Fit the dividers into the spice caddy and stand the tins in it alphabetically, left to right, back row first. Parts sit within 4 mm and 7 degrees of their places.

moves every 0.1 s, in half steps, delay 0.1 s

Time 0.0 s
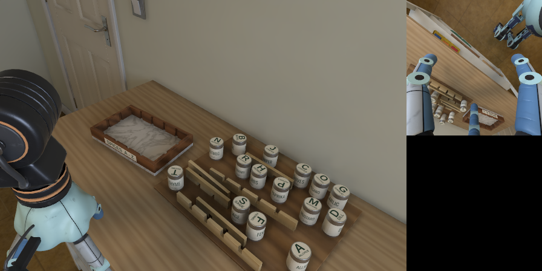C538 R455606311499600500420499560142t500418647i571541647m429541647e369553301

hold
R500496500
R500486500e499488497
R500476500e499474497
R500464500e499462496
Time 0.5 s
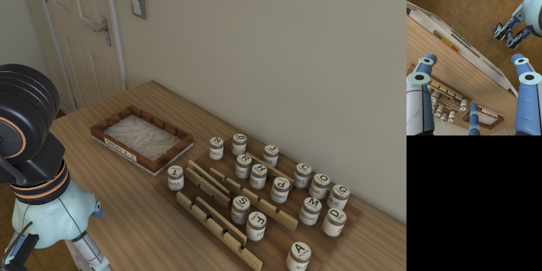C538 R455603311499600500420499560142t500418647i571541647m429541647e369553301

R500456500e501458496
R500448500e501458496
R500448500e501460498
R502454501e501460498
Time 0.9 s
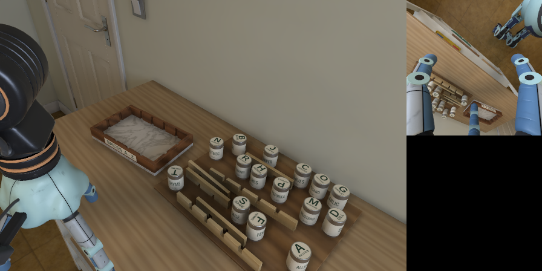C538 R455593310499600500420499560142t500418647i571541647m429541647e369544301

R502460501e501460498
R500460500e500458500
R499458502e498456499
R499456502e498454499
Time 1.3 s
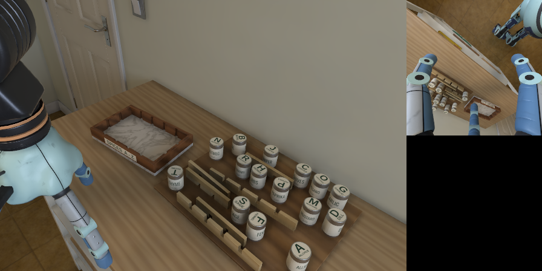C538 R455583311499600500420499560142t500418647i571541647m429541647e370535300

R502456501e500454500
R502456501e498450499
R500456500e498448499
R500458500501500498500e496448499
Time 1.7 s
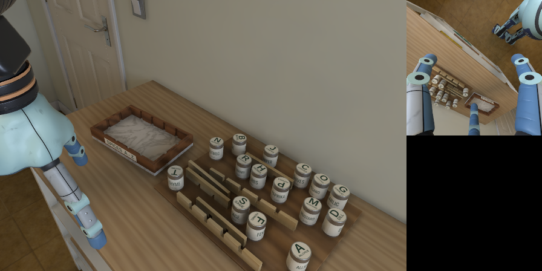C538 R455574311499600500420499560142t500418647i571541647m429541647e370524300

R500458500e496450499
R500462500e501452498
R500470500e501452498
R500484500499500502500e501456498
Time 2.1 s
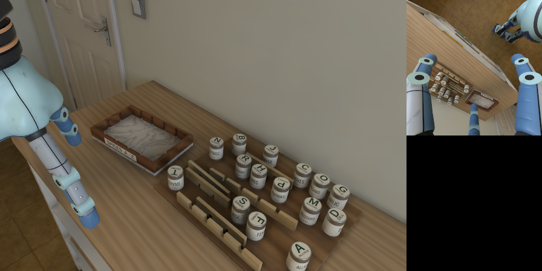C538 R455564311500600501420500560142t500418647i571541647m429541647e369513300

R500496500
hold
hold
hold
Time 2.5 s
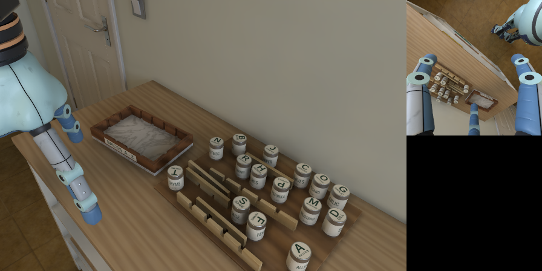C538 R455564311499600500420499560142t500418647i571541647m429541647e369508300

hold
R503498503
B504498499
B512493496
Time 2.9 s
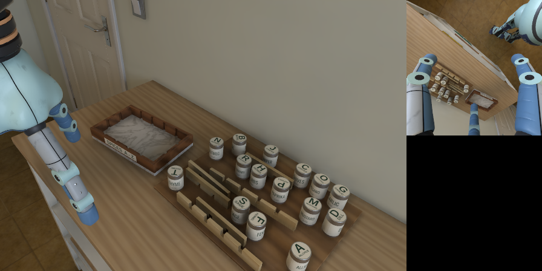C538 R455564311499600500420499560142t500418647i571541647m429541647e369508300

B522487492
B531482489
B538478486
B544474484
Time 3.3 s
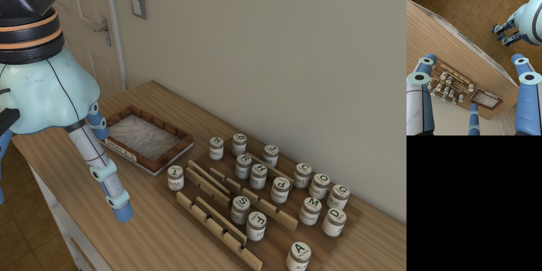C538 R467563312500600501421499562142t500418647i571541647m429541647e378508303

B549470482
B553468481
B556466480
B557465479
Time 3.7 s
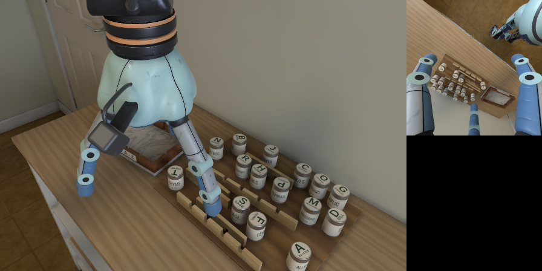C538 R491563315500600501425499566142t500418647i571541647m429541647e401508310

B557465479
B554468481
B551470482
B545473483
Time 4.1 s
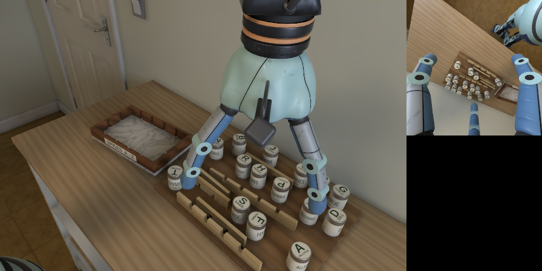C538 R523564316499600501429499571142t500418647i571541647m429541647e436508318

B539476485
B532481488
B525485491
B515491495
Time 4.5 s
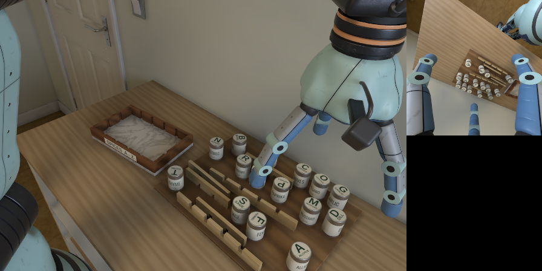C538 R538564316499600501432499573142t500418647i571541647m429541647e450508321

B506496498
hold
hold
hold
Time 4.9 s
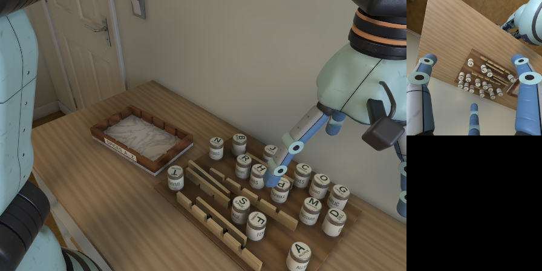C538 R541563315499600501433499574142t500418647i571541647m429541647e455508321

hold
hold
hold
hold
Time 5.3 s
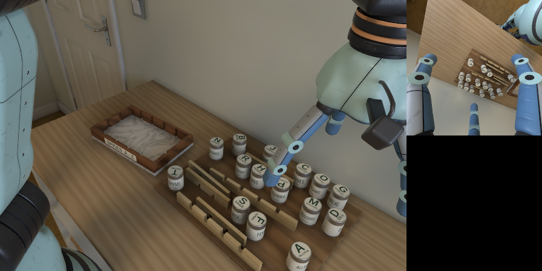C538 R541563316499600501433499574142t500418647i571541647m429541647e454508321

E507507
E530530
E561561
E586586
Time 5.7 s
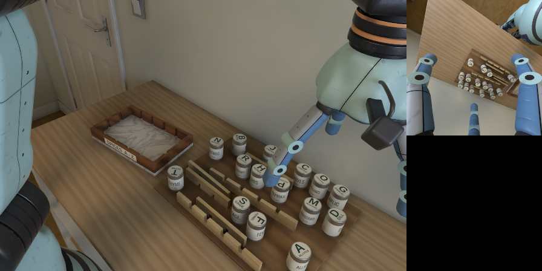C538 R541563316500600501433499574142t500418647i571541647m429541647e454508321

E594594
E579580
E549549
hold
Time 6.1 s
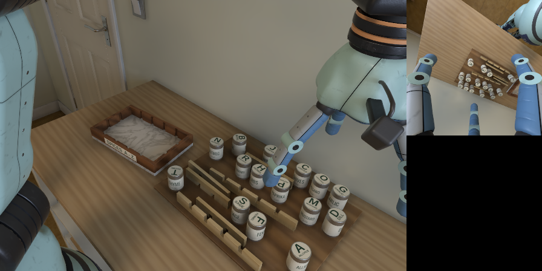C538 R541563316500600501433499574142t500418647i571541647m429541647e454508321

hold
hold
hold
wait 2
R500506507500504500500t500508500i493496500m507496500
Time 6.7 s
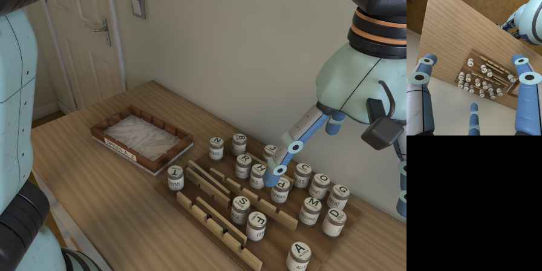C538 R541563316500600501433499574142t500418647i571541647m429541647e454508321

R499514514500508500500t500512500i490494500m510494500
R498524523500512500500t500511500i490494500m510494500
R498530530500516500500t500509499i491495499m509495499
R498540540500522500500t500506500i491495500m509495500
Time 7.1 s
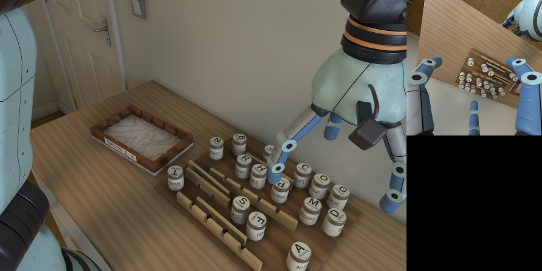C538 R541566319499600501437499578126t500429647i561535647m439535647e454508322

R496552549500528500500t500505500i490495500m510495500
R495560558500532500500t500505500i490494500m510494500
R494564565500536500500t500507500i490494500m510494500
R495566568501536498500t500508500i490494500m510494500
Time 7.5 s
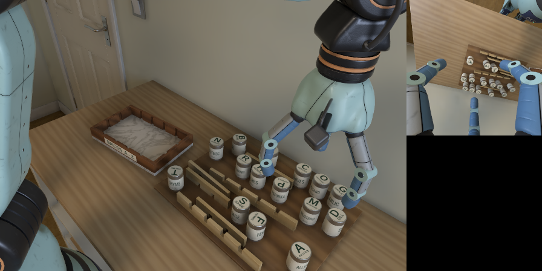C538 R540577329499600500454500589105t500436647i551529647m449529647e453508325

R496568566501536498500t500508500i490494500m510494500
R494566565502536501500t500508500i490494500m510494500
R494566565502536501500t500508500i490494500m510494500
R496568566501538498500t500509500i489494500m511494500
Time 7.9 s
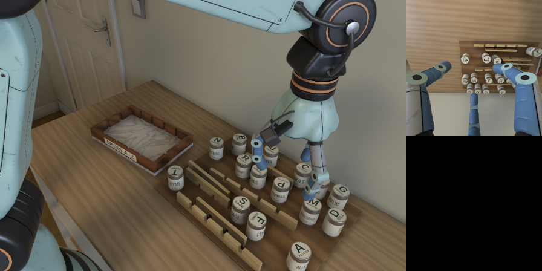C538 R539592344499600500480500598081t500445647i539523647m461523647e456509329

R496568566501538498500t500510500i489494500m511494500
R495568568501536498500t500512500i489494500m511494500
R494566565502536501500t500512500i489494500m511494500
R496566566503538500500t500512500i495497500m505497500
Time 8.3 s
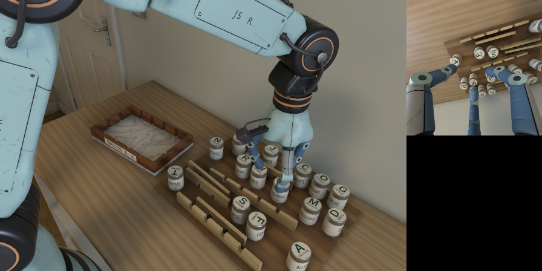C538 R538607358500600499508501600054t500457647i527516647m473516647e461512334

R495568568501538498500t500512500i495497500m505497500
R493568567500536500500t500513500i497498500m503498500
R494568565502536501500t500503499i494497498m506497498
R495568564503536500500t500510495i484491492m516491492
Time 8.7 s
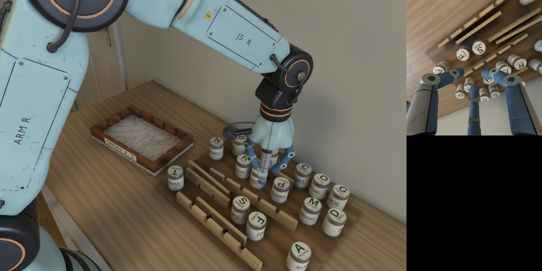C538 R536622373500600499535501594034t500472647i520512647m480512647e467517342

R495568561501536498500t500504499i496497498m504497498
R494566555501534498500t500511497i490494495m510494495
R496562546501530498500t500513495i488493493m512493493
R498552533501522498500t500497502i505503503m495503503
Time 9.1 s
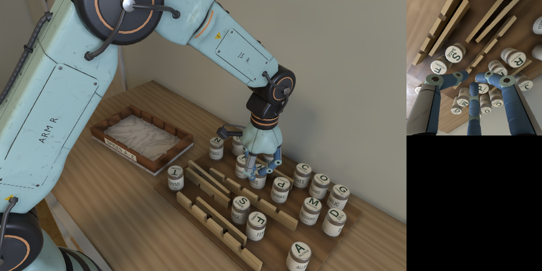C538 R535637386500600499559501581014t500480645i511506643m489506643e474524351

R499544524502514501500t500494504i511507506m489507506
R499534514i512508506m488508506
R500522507
R499510502
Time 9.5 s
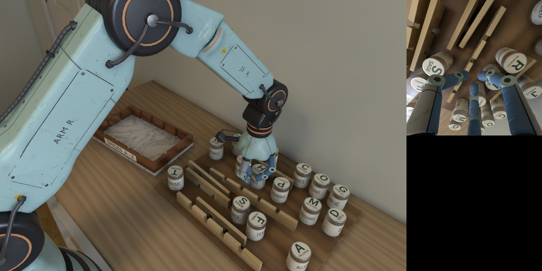C538 R535647392499600500568501573022t500479646i516509646m484509646e478530356

hold
hold
R500500500
R498502499
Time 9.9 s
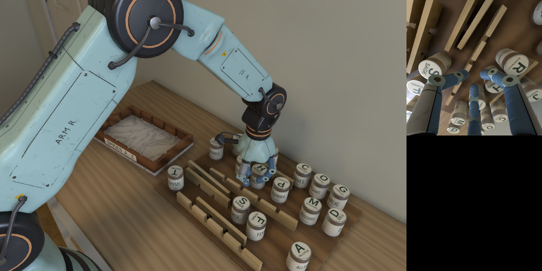C538 R535648392500600500568500573026t500479647i518511647m482511647e479530356

R493504492
R489506487
R494512491
R498518496
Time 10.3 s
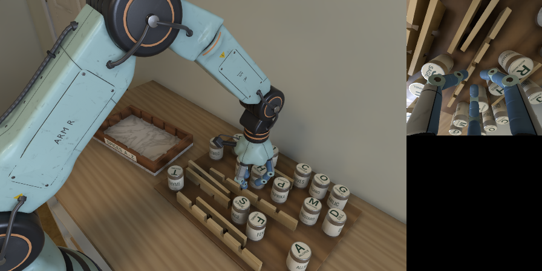C538 R533650391500600500568500573027t500479647i518511647m482511647e478529355

R500526500
R502530501
R500530500
R500524500
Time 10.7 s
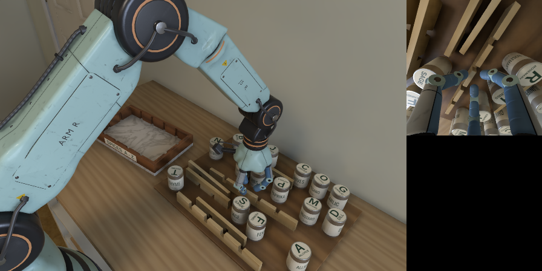C538 R533656391500600500568500573027t500479647i518511647m482511647e481533357

R500516500
R500510500
hold
hold
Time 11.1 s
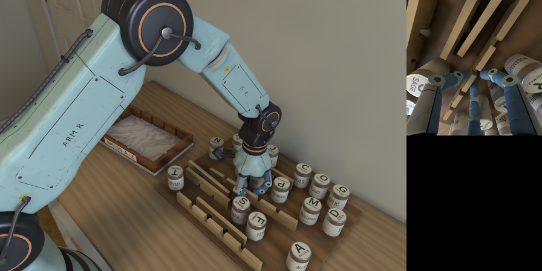C538 R533659391500600500568500573027t500479647i518511647m482511647e482534358

hold
Rt500506500i496497500m504497500
hold
Rt500506500i496497500m504497500
Rt500506500i495498500m505498500
Rt500501500i495498500m505498500
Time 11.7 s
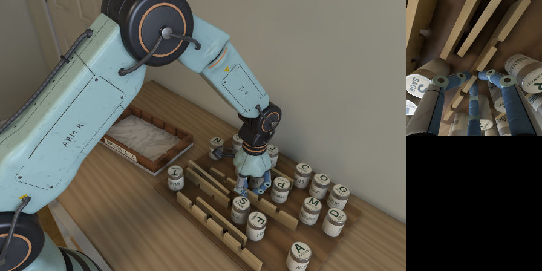C538 R533659390500600500568500573018t500484647i515508647m485509647e482534358

Rt500502499i499500499m501499499
Rt500511494i488492492m512492492
Rt500522487i477485483m522485483
Rt500529481i471481475m529482475
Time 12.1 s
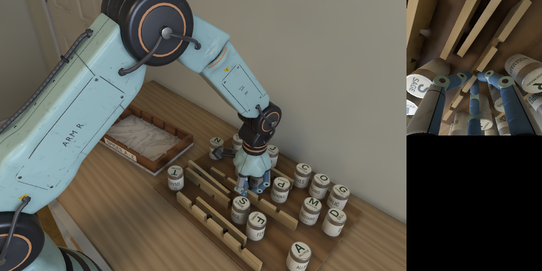C538 R533659391500600500568500573012t500485647i512508646m489508646e482534358

Ri478482481m521483481
Ri477483479m523483479
Rt500526483
hold
